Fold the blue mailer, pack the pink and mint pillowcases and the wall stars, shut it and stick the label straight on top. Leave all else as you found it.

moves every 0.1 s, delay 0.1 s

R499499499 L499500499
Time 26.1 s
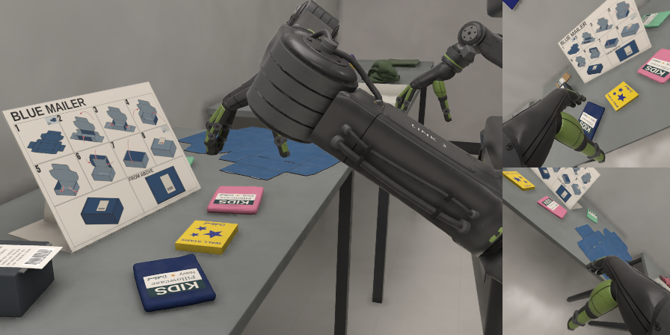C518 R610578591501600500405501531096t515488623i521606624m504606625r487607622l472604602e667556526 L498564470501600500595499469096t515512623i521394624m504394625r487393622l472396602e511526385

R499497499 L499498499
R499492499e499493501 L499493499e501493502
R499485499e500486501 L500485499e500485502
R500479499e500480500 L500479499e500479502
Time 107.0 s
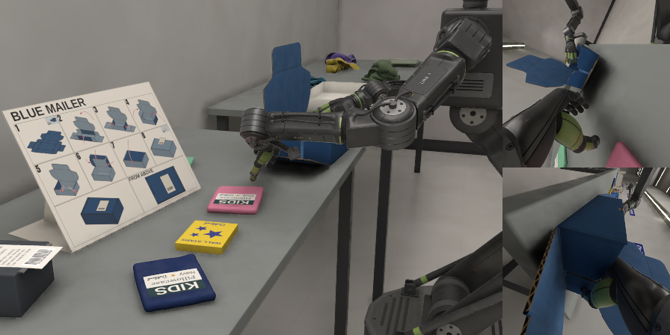C518 R557608696421549537457500409000t514543622i521555621m504556618r488573622l472575609e668583738 L505610585474587541449524417056t515489625i521417625m504417625r488417622l473414609e573567526

L513497528
L511487525500501500500
L509479521m501498500
L509475519m501497500
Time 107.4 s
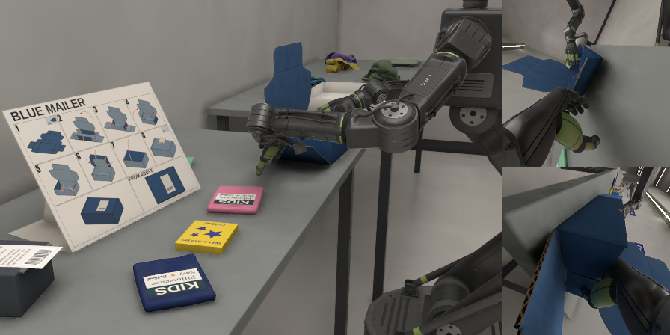C518 R556608696421549537457500410000t515543622i521556621m504556618r488573622l472575609e668583738 L510607595474587542449524418056t515489625i521417625m503419625r488417622l473414609e573568526

L509474518
L509474518e496491497
L509475520e495491499
L510477521m500499500
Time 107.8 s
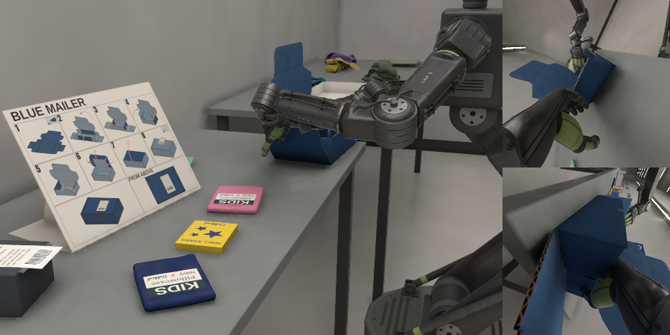C518 R556608696421549537457500410000t515544622i521556621m504556618r488573622l472575609e668583738 L514596603474587541448524418057t515489625i521417625m504417625r488417622l473414609e572564525

L510480523
L511482525
L512485527
L513488528
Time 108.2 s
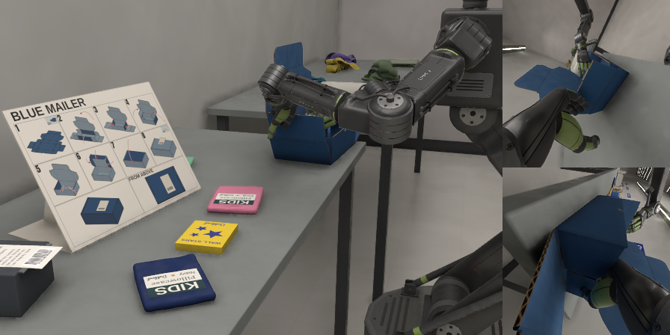C518 R556608696421549537457500410000t515544622i521556621m504556618r488573622l472575609e668583738 L518588613474587541448523418057t515489625i521417625m504417625r488417622l473414609e569564527

L514491528
L513492528
L513495528499498504500
L514500527497497508500
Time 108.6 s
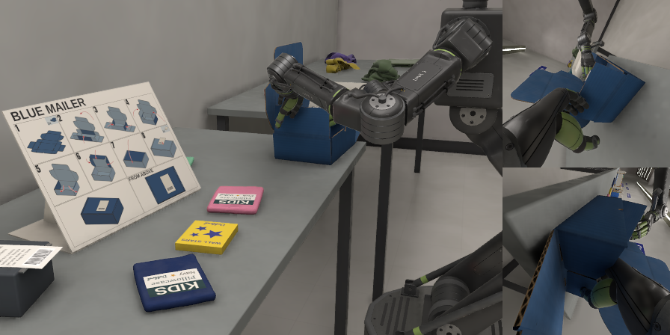C518 R556608696421549537457500410000t515544622i521556621m504556618r488573622l472575609e668583738 L524584625474587541448523417057t515489625i521417625m504417625r488417622l473414609e567565532

L515504525497497509500
L514509524497496510500e497503505
L513515521498496510500e500505503
L512519519498496510500
